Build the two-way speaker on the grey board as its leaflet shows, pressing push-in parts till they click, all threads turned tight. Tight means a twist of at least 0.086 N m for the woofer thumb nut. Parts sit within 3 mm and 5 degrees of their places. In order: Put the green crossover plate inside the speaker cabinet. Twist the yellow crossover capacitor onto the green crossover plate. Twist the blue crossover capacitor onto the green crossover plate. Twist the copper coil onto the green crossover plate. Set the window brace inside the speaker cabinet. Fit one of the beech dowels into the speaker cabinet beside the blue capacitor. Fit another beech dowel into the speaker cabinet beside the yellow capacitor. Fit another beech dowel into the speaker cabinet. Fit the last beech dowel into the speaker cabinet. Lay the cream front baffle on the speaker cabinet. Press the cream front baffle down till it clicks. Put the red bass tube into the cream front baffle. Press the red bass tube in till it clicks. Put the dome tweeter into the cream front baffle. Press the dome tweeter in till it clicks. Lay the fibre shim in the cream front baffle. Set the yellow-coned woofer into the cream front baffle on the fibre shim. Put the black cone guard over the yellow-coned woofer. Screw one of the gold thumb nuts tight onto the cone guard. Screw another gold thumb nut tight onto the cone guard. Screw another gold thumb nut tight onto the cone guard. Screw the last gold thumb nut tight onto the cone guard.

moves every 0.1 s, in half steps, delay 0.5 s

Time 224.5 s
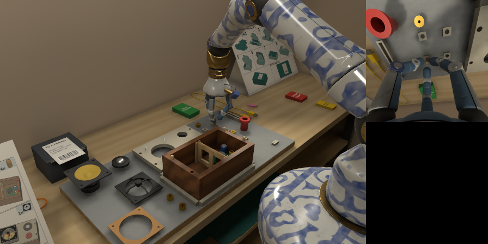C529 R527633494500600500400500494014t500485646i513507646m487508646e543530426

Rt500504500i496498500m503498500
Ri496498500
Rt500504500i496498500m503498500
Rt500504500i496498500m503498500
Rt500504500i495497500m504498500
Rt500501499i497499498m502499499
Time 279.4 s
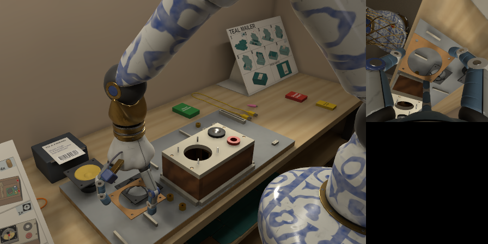C529 R474614382499600500432499573099t500443647i551527647m449527647e530498356

R559488574m510498500
R557488574
R559488572
R556490569i490498500
R544508555
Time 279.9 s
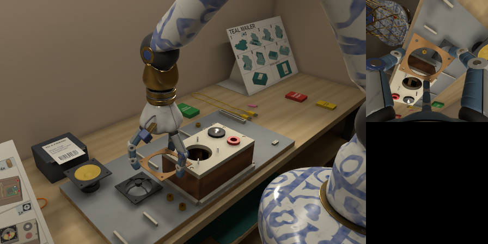C529 R490608402499600499432500573099t500443647i551528647m449527647e539492365

R529528536
R513532518
R503526505
R502514500
R500504498
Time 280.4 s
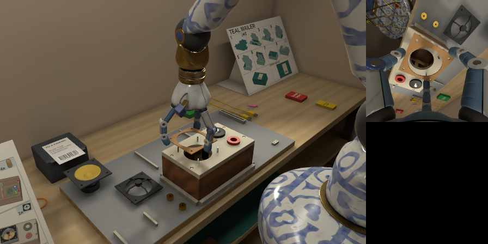C529 R505606420499600499432500573099t500443647i551528647m449528647e544490373

hold
R500500500
hold
R502502500
R501504498500498498500
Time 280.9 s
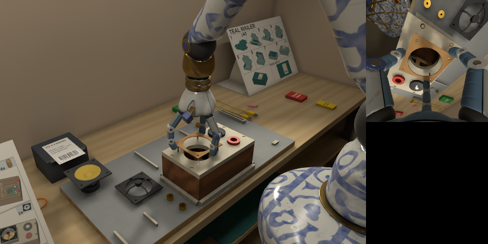C529 R507612422499600499432500573099t500443647i551528647m449528647e541492376

R501504498
R500504500
R500506500
R500506500
R500504500
R500504500
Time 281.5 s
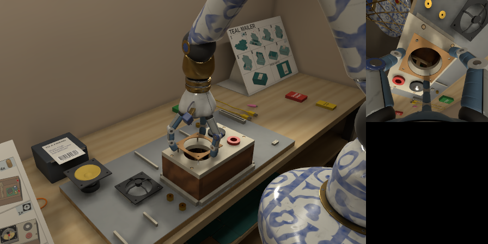C529 R507613422500600499431500572099t500443647i551528647m449528647e541493376

R500506500
R500506500
R500506500
R500506500
hold
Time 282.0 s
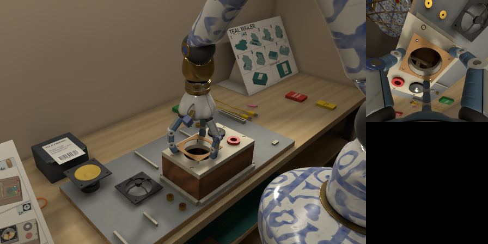C529 R507614422500600499431501572099t500443647i551528647m449528647e540493376

hold
hold
hold
hold
hold
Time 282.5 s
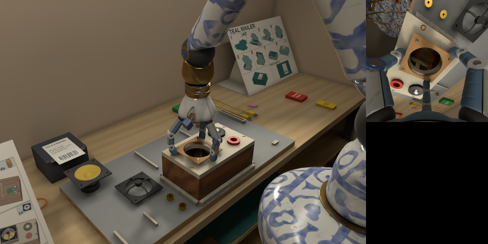C529 R507616422500600499431500572099t500443647i551528647m449528646e539494377

hold
hold
Rt500501500i494499500m505499500
Rt500501500i499500500m501500500
Rt500499500i501500500m499500500
Rt500498500i501501500m499501500
Rt500497500i502501500m498501500
Rt500497500i502502500m498502500
Rt500494500i504503500m495504500
Ri503503500m495505500
Rm497503500
hold
Rm501500500
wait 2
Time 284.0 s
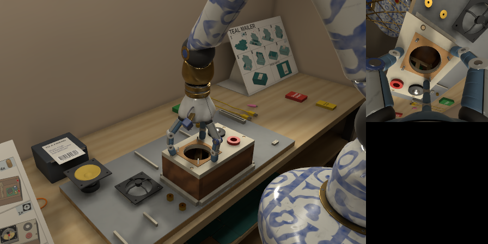C529 R507616422500600499431500572110t500438647i555530647m445531647e539494377

hold
R500490500
R500478500
R489460499
R470450497
R443474493
R420504493
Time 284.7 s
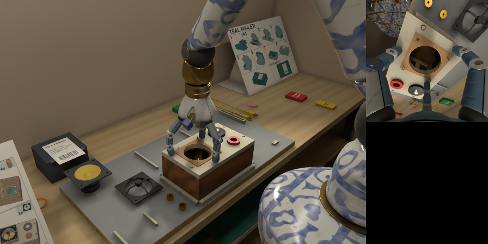C529 R507616422500600499431501572113t500436647i556532647m444533646e539494377

R407520492
R407522490
R407520490500502502500
R407520490
R409520491
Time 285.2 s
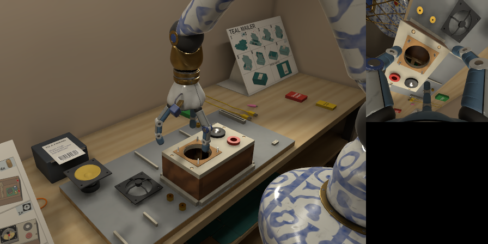C529 R495608421500600499431501572113t500436647i556532647m444533646e537494374

R409520491
R407520492
R407520492
R409520491
R411520491503500503500
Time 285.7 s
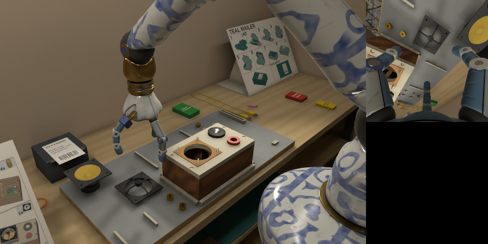C529 R470614418501600499432501573113t500436647i556532647m444533646e522507375

R422520492
R439520494
R465522498
R488524501
R498514500
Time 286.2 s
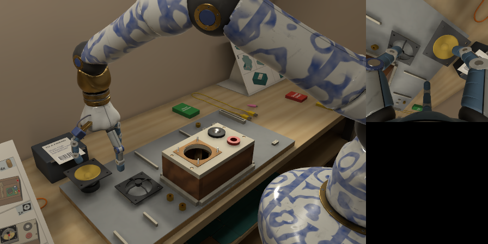C529 R444619416501600500432500573113t500436647i556532647m444533646e509526377

R500504500
hold
hold
R500510502498500500500
R500520502
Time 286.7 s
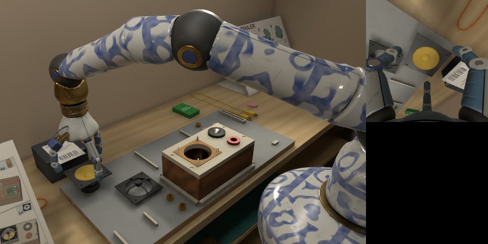C529 R436624415500600501432500573113t500436647i556532647m444533646e504536379

R500522502
R502520500
R502512500
hold
hold
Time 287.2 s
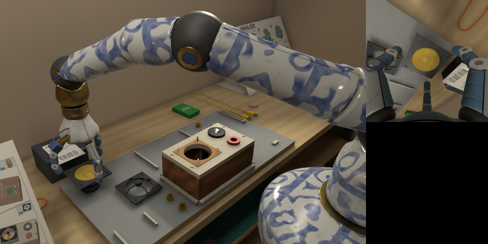C529 R436627416499600500432500573113t500436647i556532647m444533646e504538379

Rt500502499i497499500m503498500
Rt500508499i492496500m508495500
Rt500511500i489494500m511494500
Rt500510500i489494500m511494500
Ri500501500m500501500
Rt500494500i496499500m504499500
Rt500499500i490495500m510495500
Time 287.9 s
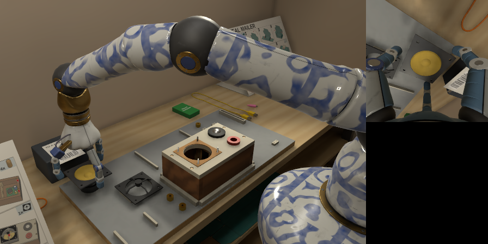C529 R436630416499600500432500573113t500436647i556532647m444532646e504539379

Rt500504501i484491500m516491500
Rt500508500i483491499m518491499
hold
Ri483494499
hold
hold
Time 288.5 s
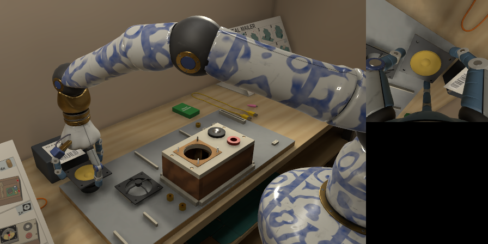C529 R436630416499600500432500573101t500442647i551528646m449529646e504539379

hold
R500486500
R500468500
R500438502
R509412502e514456488
R533410502
R563424503
R586444508m518494499
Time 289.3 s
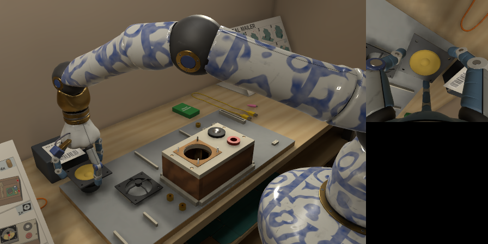C529 R436627416499600500432500573097t500445647i550526647m450527646e504538379

R601466510i482495499
R607474509
R607476509
R607476509
R607476509
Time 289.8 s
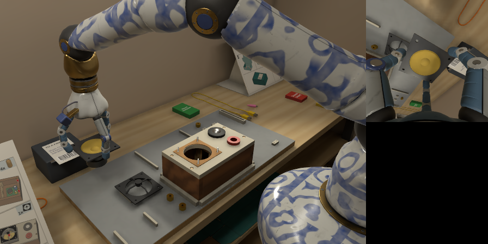C529 R445608416499600500432499573097t500445647i550526647m450527646e510523376

R607474509m518495499
R608474511
R606476511
R599482509
R580504507
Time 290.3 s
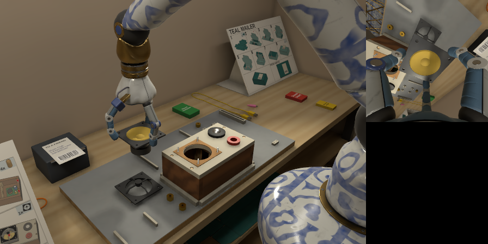C529 R474601419498600500432499573097t500445647i550526647m450527646e528501373

R553530506
R523546503
R508550500
R502544500i482495499
R500536500e472516505
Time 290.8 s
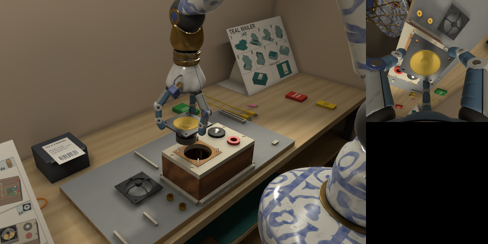C529 R504597421498600500432499573097t500445647i550526647m450527646e549488372

R500526500
R500514500
R502506500
hold
hold
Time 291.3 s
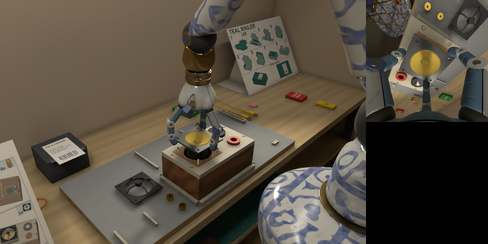C529 R507609421499600500432500573097t500445647i550526647m450527646e545490374

Ri482496499
hold
R500500502500502498500m518496499
R500502502
R500504502498500499500
R500502500
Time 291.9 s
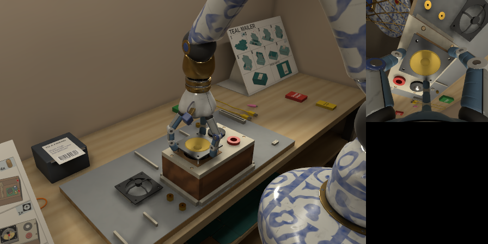C529 R507612421499600500432500573097t500445647i550527647m450527646e541492375

R500502500
R501504498
R502504500
R500504500
R500504500
R500504500
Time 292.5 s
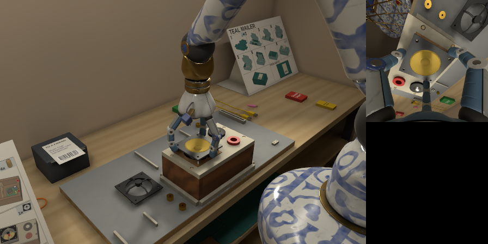C529 R507613422500600499432501573097t500445647i550527647m450527646e540493376

R500502500
hold
hold
R500500500t500504500i487496500m514496500
Rt500501500i495499500m505499500
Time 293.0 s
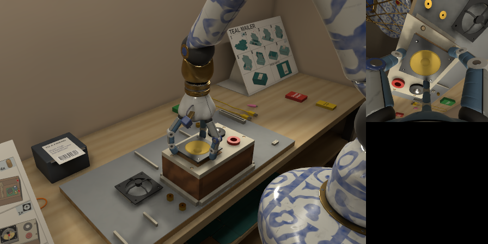C529 R507615422501600498432502573097t500445647i550527647m450527646e539494376

Rt500499500i501500500m499500500
Rt500499500i501501500m499501500
Rt500498500i501501500m499501500
Rt500497500i502502500m498502500
Rt500494500i504503500m495503500
Rt500493500i505504500m495504500
Ri503504500m497503500
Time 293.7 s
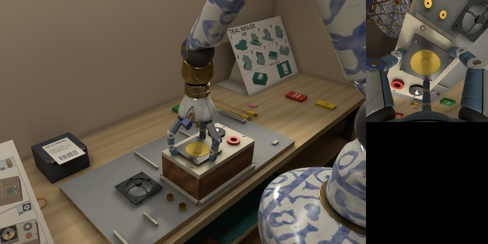C529 R507616422500600499432501573099t500444647i551527647m449528646e539494377

hold
hold
hold
Rt500499500
hold
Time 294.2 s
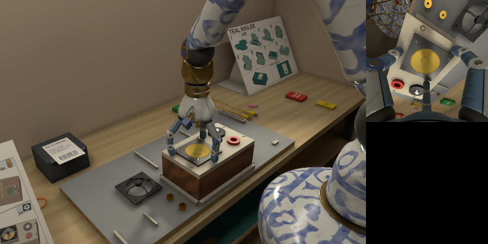C529 R507616422500600499432501573112t500437647i556531647m444531646e539494377

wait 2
R500490500
R498478499
R487460497
R471450493
R445474485502500500500
R421506478
R407522475
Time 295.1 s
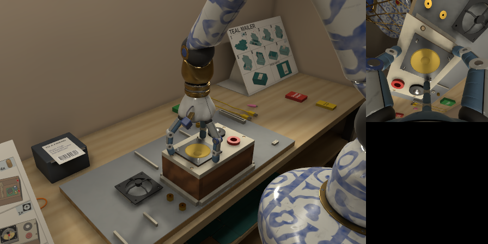C529 R507615422501600498432501573114t500435647i556532647m444532646e539494376

R409522475500500502500
R409524475
R416530477
R432552482503500503500
R453570487
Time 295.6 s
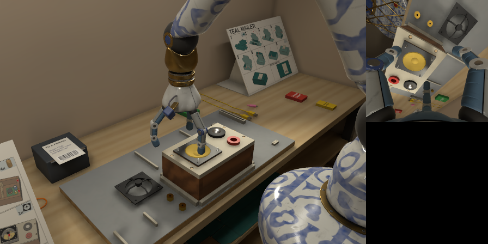C529 R495608418501600499432501573114t500435647i556532647m444532646e537494373

R476574494500500502500
R492566500
R502550501
R504532499e488516501
R502514500
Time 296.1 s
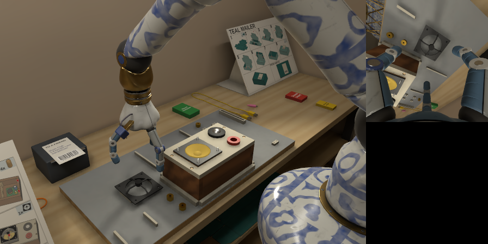C529 R471619412500600501432500573114t500435647i556532647m444532646e520509372

R500504500
hold
hold
R500508500
R500518500
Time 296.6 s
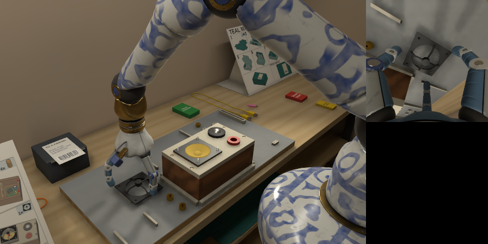C529 R469633412500600501432500573114t500435647i556532647m444532646e515515373

R500522500
R500520500500498500500
R502512501
hold
hold
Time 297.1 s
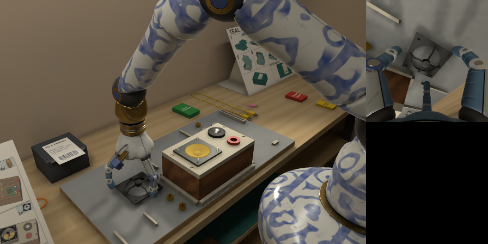C529 R469635412500600501432499573114t500435647i556532647m444532646e514516374

Rt500503500i498499500m503499500
Rt500509500i493496500m508496500
Rt500512500i490494500m511494500
Ri490494500m511494500
Rt500506499i500501500m500501500
Rt500496500i495499501m505498501
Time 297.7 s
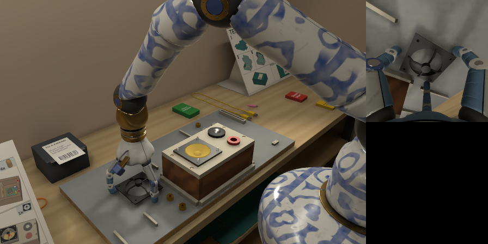C529 R469638412500600501431499573114t500435647i556532647m444532646e513518375

Rt500499500i490496500m510495500
Rt500501501i487493500m514492500
Rm512494500
Rm512496500
Ri488496500
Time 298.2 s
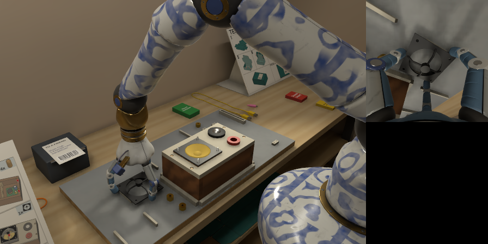C529 R469638412500600501431499573100t500445647i552530647m449529646e513518375

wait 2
R500488500
R500472500i488497500
R500444500m512497500
R502420500
R511408501
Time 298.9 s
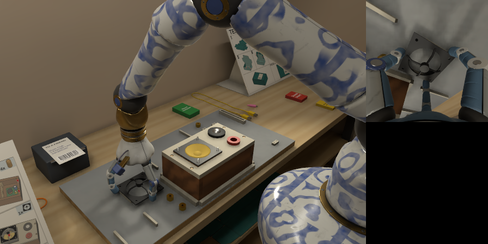C529 R469638412500600501431499573099t500443648i551527647m450526647e513518375

R524408506
R549426515
R573446521
R589464526
R595476526
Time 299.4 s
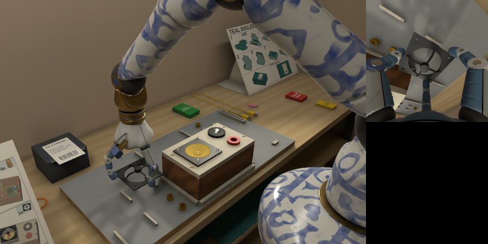C529 R470622412499600501431499573099t500443648i551527647m450526647e520508372

R595480528
R593486527e546472503
R575504521
R548522513
R524530506
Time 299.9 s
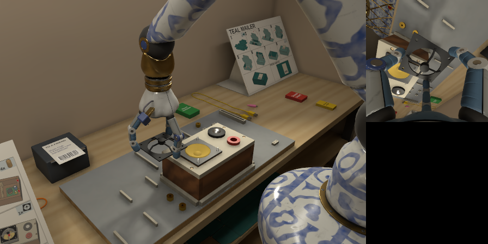C529 R489608417499600501431499573099t500443648i551527647m450526647e536495372

R509526502
R500516500
hold
Ri487497500
hold
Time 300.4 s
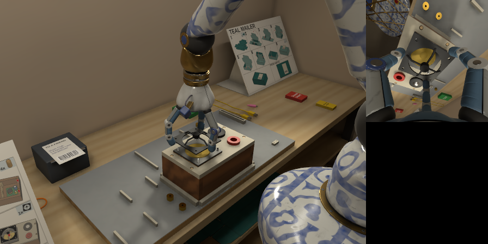C529 R506609422499600500432499573099t500443648i551527647m450526647e543491374

hold
R502500501500498500500t500503499
R502502501500498498500m512498500
R502504501
R500504500t500503500
R500504500
R500506500m512497500
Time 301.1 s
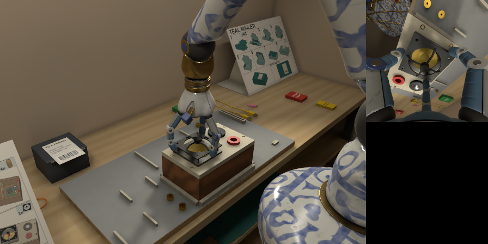C529 R506612422500600501432499573099t500443648i551527647m450526647e541492375

R500506500i487497500
R500506500
R500506500
R500506500
R500506500
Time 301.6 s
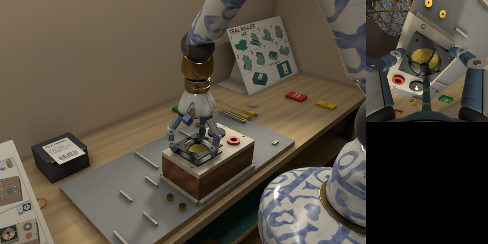C529 R507613422501600500431500572099t500443647i551527647m450527647e540493376

R500504500
R500502500
hold
hold
Rt500502500i490498500m509498500
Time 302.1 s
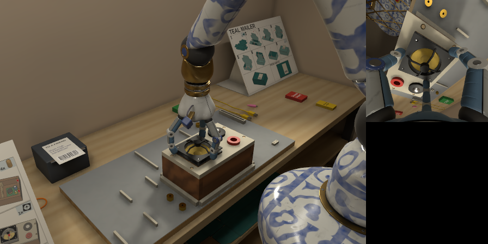C529 R507615422501600500431500572099t500443647i551527647m450527647e539494376

Rt500501500i497499500m503499500
Rt500499500i501500500m499500500
Rt500498500i501501500m499501500
Rt500498500i501501500m499501500
Rt500497500i502502500m498502500
Rt500494500i505504500m495504500
Ri504504500
Ri502502500m497503500
Ri500501500m499502500
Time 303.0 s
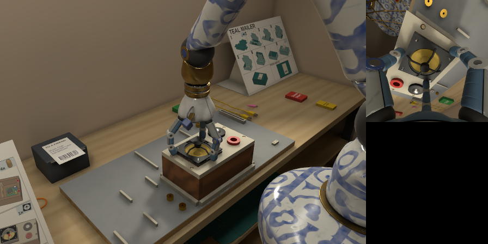C529 R507616422501600500431500572102t500441647i553528647m448527647e539494376

hold
hold
hold
hold
R500490500
R500476500t500501500i498500500m501500500
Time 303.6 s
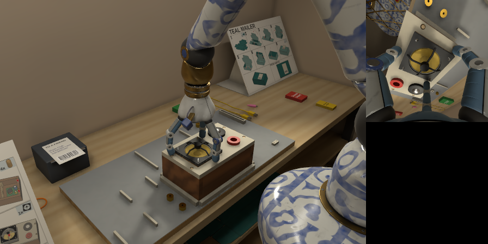C529 R507616422501600500431500572114t500435647i557532647m444532647e539494376

R497460495500496500500t500505500i495498500m505498500
R493450489500494500500t500503500i498499500m502499500
R488464484500490500500t500501500i498499500
R485488481500486500500t500504500i494496500m505497500
R483500481500486500500t500502500i496498500m504498500
R483502480500486500500t500503500i496497500m504498500
R483502480500484500500t500502500i498499500m503498500
